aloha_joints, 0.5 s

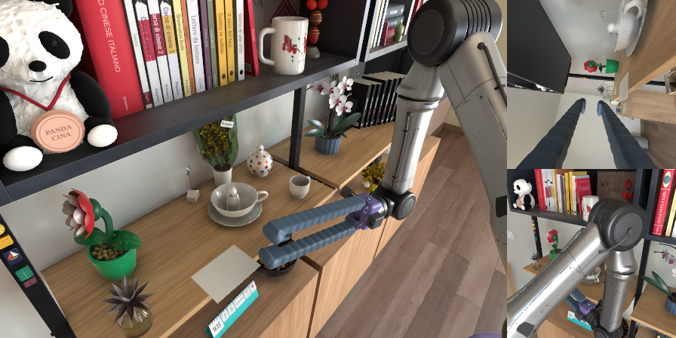R joints 31 45 141 -109 -96 -95, 496 168 112, 23 96 14, 2 14 -99, 40. Torso joints 247. Camera 223 504 586, 59 -59 -55, -71 -71 0
[0.549, 0.777, 2.460, -1.899, -1.683, -1.651, 0.21, 0.247]

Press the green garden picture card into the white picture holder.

[0.550, 0.766, 2.462, -1.899, -1.684, -1.643, 0.21, 0.198]
